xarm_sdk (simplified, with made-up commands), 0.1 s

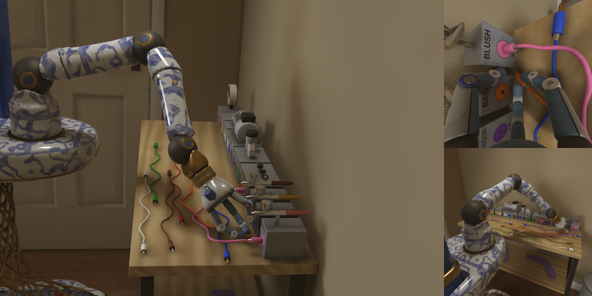R 624 -386 25, 61 -46 -65, -52 40 -76, 24, tips 0 -32 147, 12 6 147, -12 7 147. Base. Camera 405 -1501 660, 13 93 -35, 99 -11 6
arm.set_servo_cartesian([624.2, -385.9, 24.9, -130.6, 0.2, -127.3])
arm.set_gripper_position(141)
arm.move_thumb(0.0, -32.2, 146.9)
arm.move_index(11.7, 6.3, 146.6)
arm.move_middle(-12.1, 6.6, 146.6)
base.move(0.0, 0.0, 0.0)

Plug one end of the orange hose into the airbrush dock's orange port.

arm.set_servo_cartesian([623.1, -378.3, 26.4, -130.7, 0.2, -125.5])
arm.set_gripper_position(135)
arm.move_thumb(0.0, -32.8, 147.4)
arm.move_index(9.3, 7.9, 146.6)
arm.move_middle(-12.7, 7.4, 146.9)
